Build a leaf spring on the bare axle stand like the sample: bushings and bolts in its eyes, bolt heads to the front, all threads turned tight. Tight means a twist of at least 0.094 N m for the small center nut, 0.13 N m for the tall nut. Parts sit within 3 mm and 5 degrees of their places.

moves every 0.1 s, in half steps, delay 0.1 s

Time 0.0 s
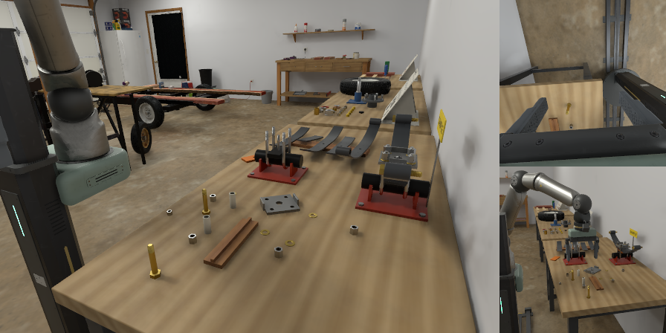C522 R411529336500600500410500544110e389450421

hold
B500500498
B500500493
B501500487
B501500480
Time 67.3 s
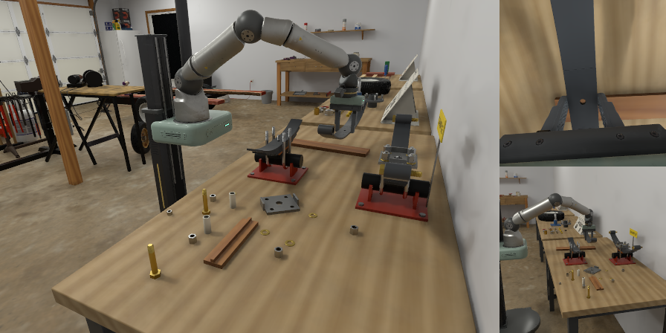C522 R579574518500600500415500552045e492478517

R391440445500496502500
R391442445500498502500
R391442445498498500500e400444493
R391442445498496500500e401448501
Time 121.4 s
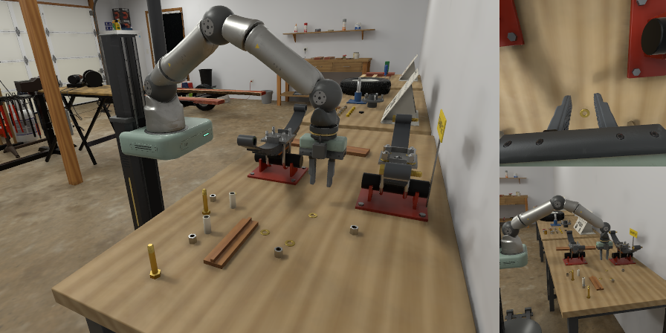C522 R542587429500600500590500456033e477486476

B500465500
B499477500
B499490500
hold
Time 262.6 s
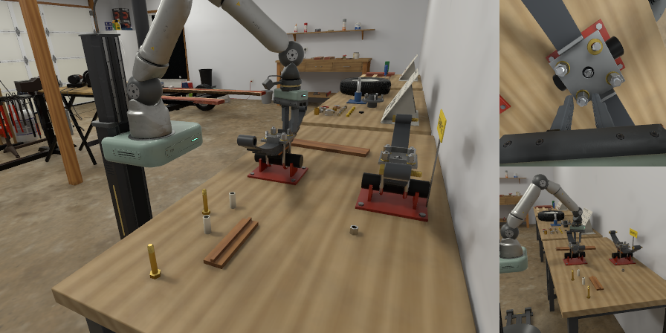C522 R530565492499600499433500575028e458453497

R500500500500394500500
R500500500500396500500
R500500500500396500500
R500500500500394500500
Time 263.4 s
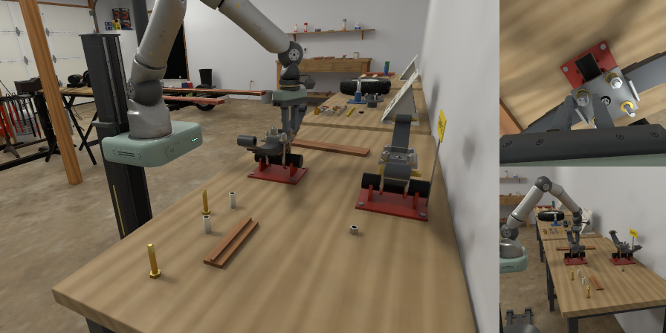C522 R530565491500600499430500428028e455456482

hold
hold
R500500500500500500472
hold
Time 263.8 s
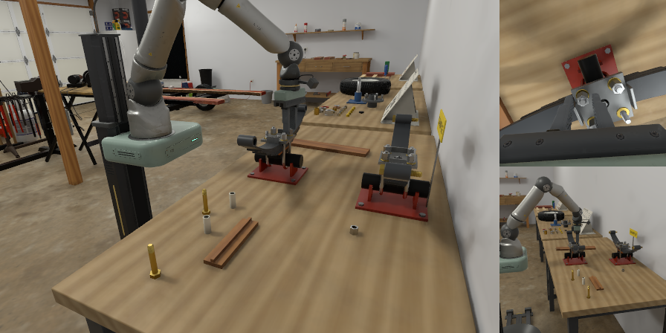C522 R530565491500600499433500426028e455456482

hold
hold
R500500500502526500500
R500500500502568500500
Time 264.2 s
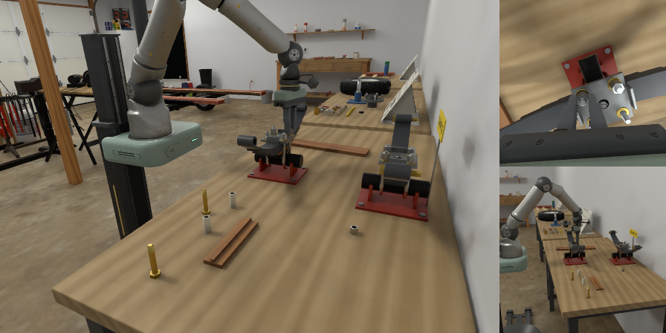C522 R530565491500600500428500431016e455456483

R500500500500596500500
R500500500500604500500
R500500500500604500500
R500500500500606500500
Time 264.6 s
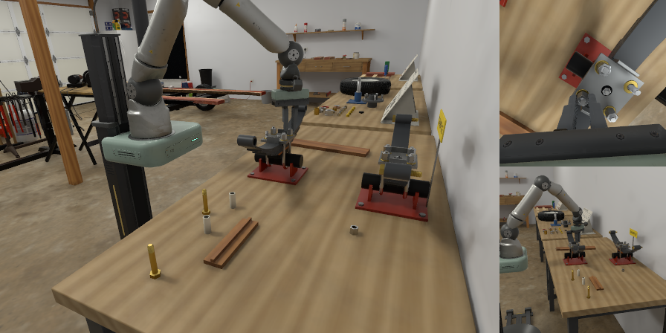C522 R530565492500600500401500489016e456454488

R500500500500606500500
R500500500500606502500
R500500500500606502500
R500500500500606500500
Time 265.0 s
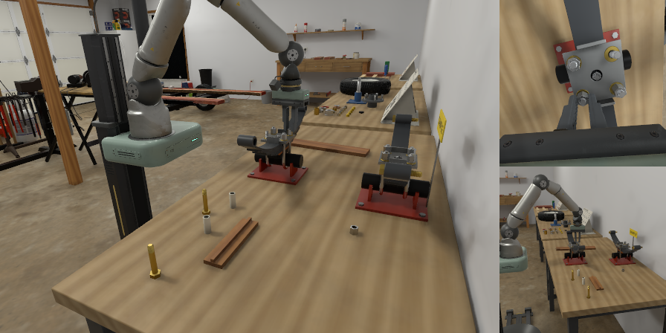C522 R530565491500600500431500572016e458453496

R500500500500606500500
R500500500500606500500
R500500500500604500500
R500500500500606500500
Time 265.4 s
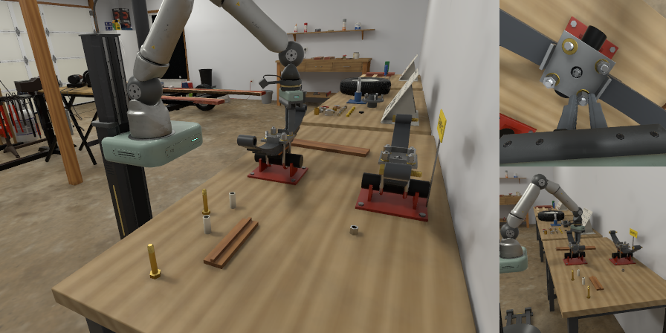C522 R530565491500600500494500600016e459452501

R500500502500606500500
R500500502500606500500
R500500502500604500500
R500500502500606500500
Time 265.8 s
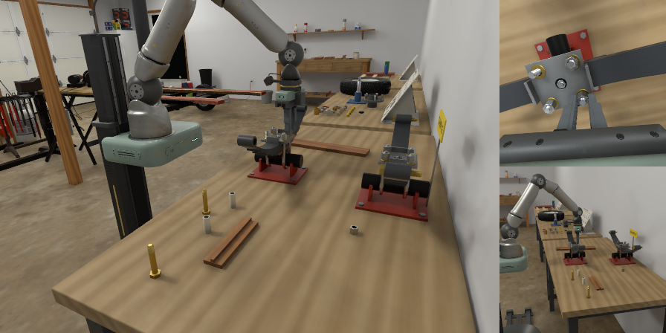C522 R530565491500600500575500567016e460452508

R500500502500606500500
R500500502502604500500
R500500502502606500500
R500500502500606500500
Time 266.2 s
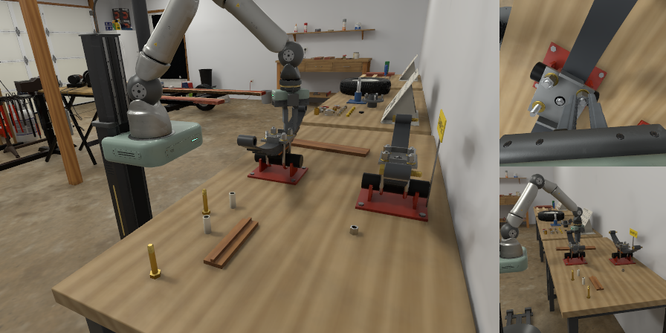C522 R530565491500600501600500492016e461452514

R500500502500606500500
R500500502500606500500
R502500502500606500500
R502500502500604500500
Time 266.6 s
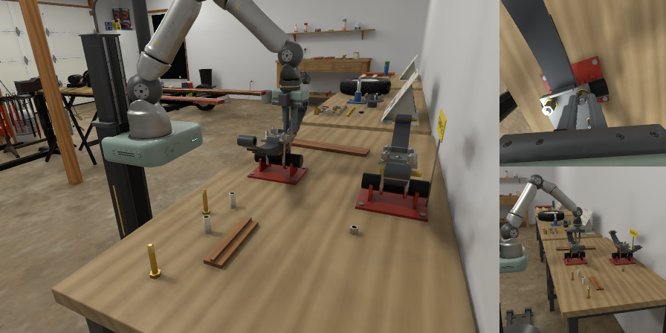C522 R530565491500600500571500429016e462453519

R502500502500580500500
R502500500500540500500
hold
hold
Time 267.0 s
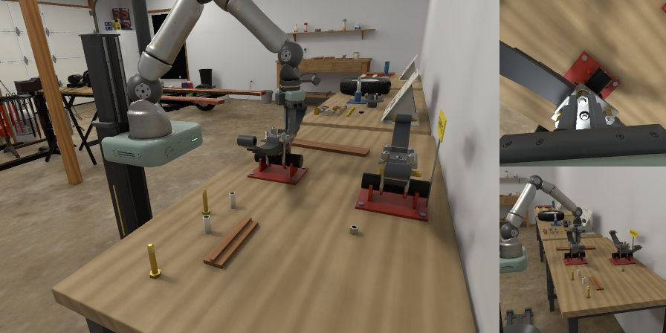C522 R530566491500600500530500405016e464454523

R502500502500498500512
hold
hold
hold
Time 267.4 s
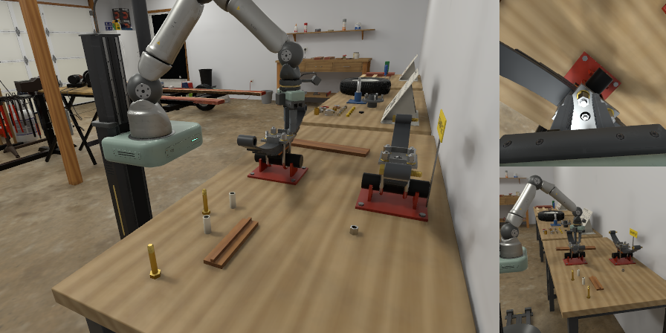C522 R530565492501600500531500405028e464454524

R498500498500492500500
R500500498500454500500
R500500500500416500500
R500500500500398500500
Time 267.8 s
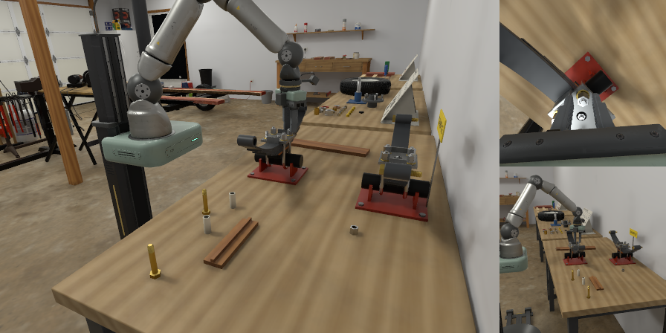C522 R530566492500600500552500415028e463454522

R500500500500394500500
R500500500500394500500
R500500500500394500500
R500500500500394500500
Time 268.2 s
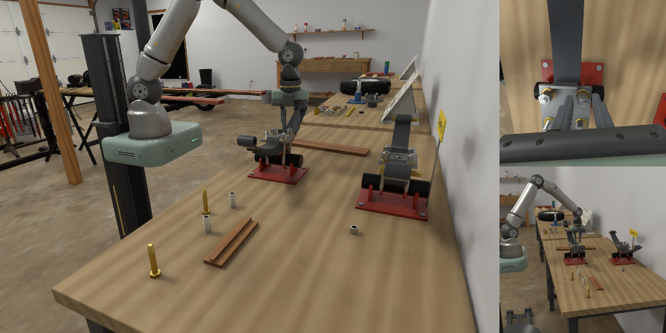C522 R530566492500600500599500488028e461452514

R500500500500394500500
R498500500500396500500
R498500500500396500500
R500500500500394500500
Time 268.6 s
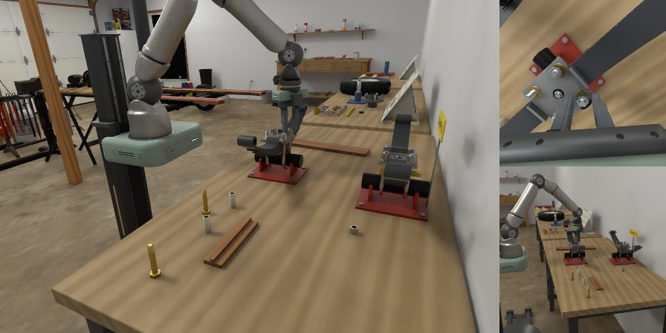C522 R530566492500600500583500555028e460452510

R500500500500394502500
R500500500500394502500
R500500498500394500500
R500500498500396500500
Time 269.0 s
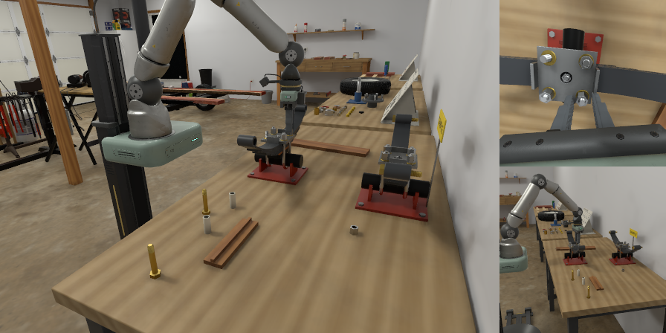C522 R530565492499600500508500600028e459452503

R500500500500394500500
R500500500500394500500
R500498500500394500500
R500500500500394500500
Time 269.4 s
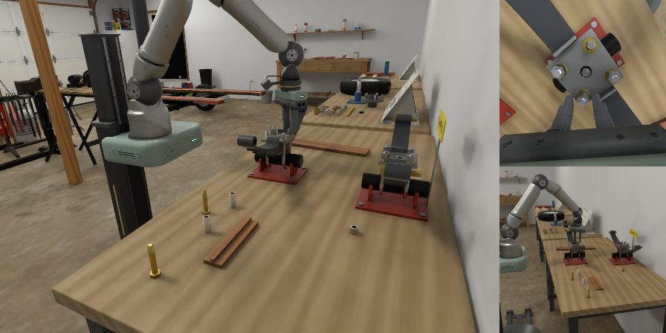C522 R530565492500600499433500574028e458453497

R500500500500396500500
R500500500500396500500
R500500500500394500500
R500500500500394500500
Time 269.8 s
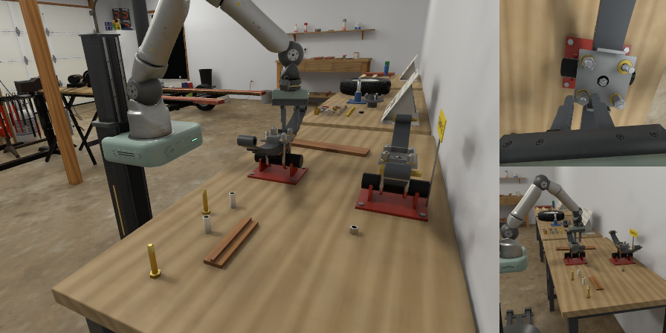C522 R530565492500600499400500504028e457454490

R500500500500394500500e494512461
R500500500500396500500
R500500498500402500500
R500500500500438500500
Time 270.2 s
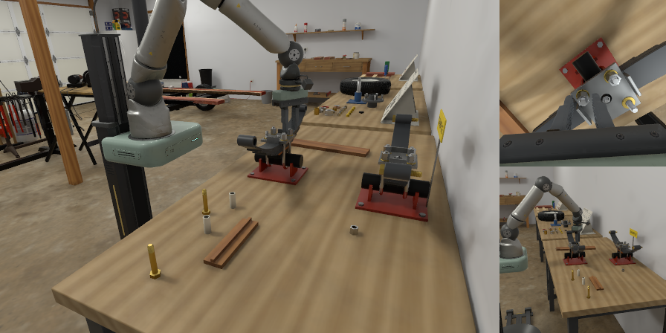C522 R530565491500600499427500432028e455456482

hold
hold
R500500500500500500472
R500500500
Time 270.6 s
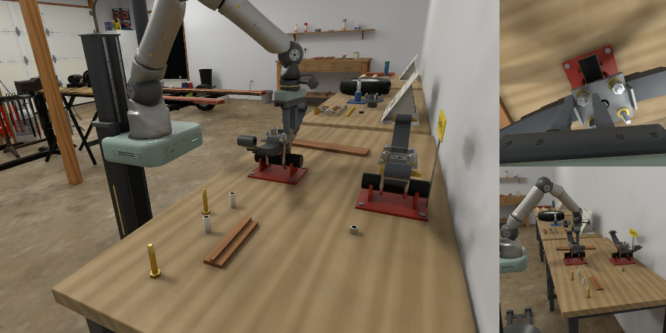C522 R530565491500600499434500425019e455457481

hold
hold
R500500500500508500500
R500500500500548500500
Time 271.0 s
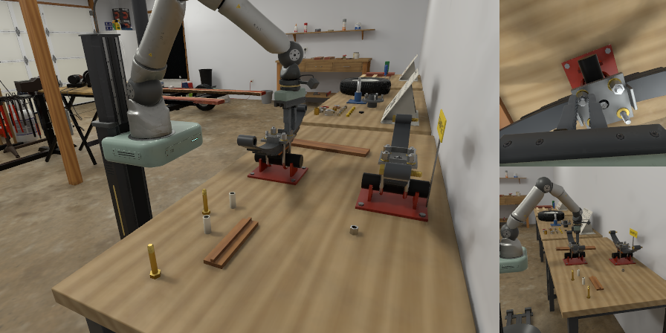C522 R530565491500600499433500426016e455457481

R500500500500588500500
R500500500500606500500
R500500500500608500500
R500500502500608500500
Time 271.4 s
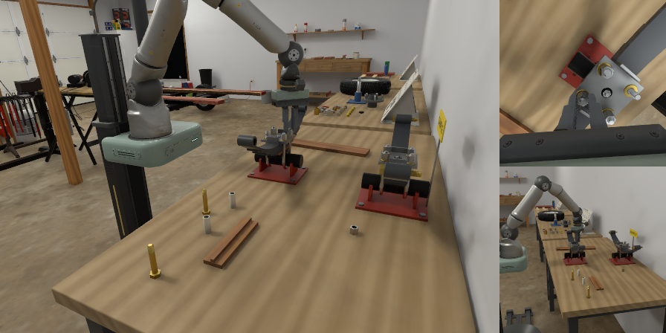C522 R530565491500600500400500492016e456454488

R500500502500608500500
R500500502500608500500
R500500500500610500500
R500500500500610500500
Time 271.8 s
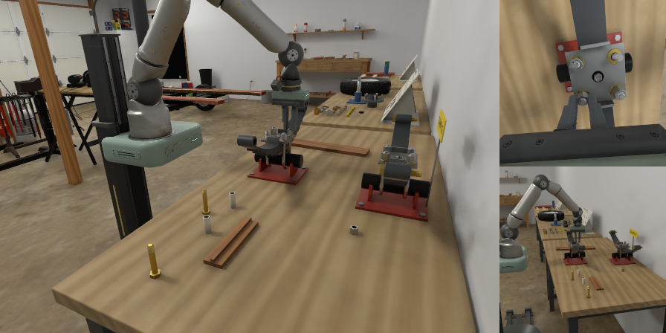C522 R530565491500600500427500568016e458453495

R500500502500608500500
R500500502500608500500
R500500502500608500500
R500500500500610500500
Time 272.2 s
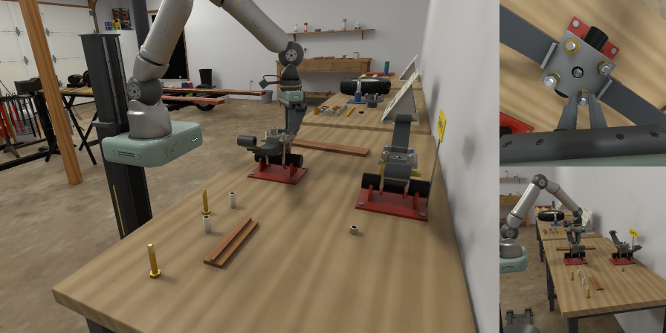C522 R530565491500600500501500600016e459452502

R500500500500608500500
R500500500500608500500
R500500500500610500500
R500500500500610500500
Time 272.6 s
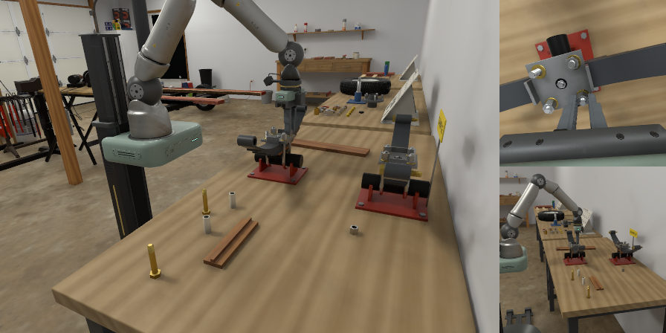C522 R530565491500600500567500574016e460452506

R500500500500608500500
R500500500500608500500
R500500500500610500500
R500500500500610500500
